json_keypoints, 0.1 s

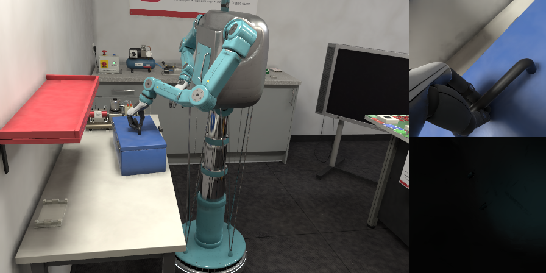R 186 -121 214, 17 18 -97, 65 72 25, 96, tips 15 -12 123, 21 104 125, 4 106 125. L 417 27 158, -18 1 -98, -98 5 18, 0, tips 15 -42 123, 21 -50 125, 5 -46 123. Base. Camera 650 1617 768, -31 -87 -37, -95 31 6
{"right": {"points": [165.6, -143.1, 330.1, 148.2, -163.0, 199.4, 223.1, -79.3, 228.2], "thumb": [15.3, -11.8, 123.1], "index": [20.9, 104.2, 124.7], "middle": [3.8, 106.1, 125.1]}, "left": {"points": [438.5, 26.0, 275.7, 407.0, 27.2, 159.5, 426.7, 26.2, 155.9], "thumb": [15.2, -41.6, 122.7], "index": [21.4, -50.1, 124.9], "middle": [5.4, -46.0, 122.5]}, "base": [0.0, 0.0, 0.000]}

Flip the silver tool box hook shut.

{"right": {"points": [165.5, -143.0, 329.7, 148.0, -163.1, 199.1, 222.9, -79.2, 227.7], "thumb": [15.4, -11.5, 123.2], "index": [20.9, 106.2, 124.6], "middle": [3.8, 106.3, 125.1]}, "left": {"points": [439.6, 26.1, 278.8, 408.1, 27.4, 162.6, 427.7, 26.3, 159.0], "thumb": [16.3, -67.2, 109.9], "index": [19.5, -31.1, 114.6], "middle": [5.2, -40.6, 119.5]}, "base": [0.0, -0.1, 0.000]}
